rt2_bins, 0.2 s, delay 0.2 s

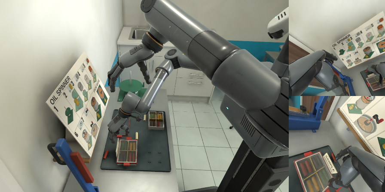R 580 -222 112, -15 -7 -99, 95 27 -16, 40, tips 16 8 124, 27 85 125, 6 43 75, -13 40 67. L 534 -75 538, 0 0 -100, -100 0 0, 96, tips 17 13 122, 29 -106 123, 6 -107 125, -18 -107 121. Camera 592 439 859, -16 -79 -59, -98 18 3

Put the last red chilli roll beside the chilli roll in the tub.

0 133 126 120 123 119 153 149 128 128 128 128 128 128 128 128 128 128 128 128 128 128 128 128 128 128 0 128 128 128 128 128 128 128 128 128 128 128 128
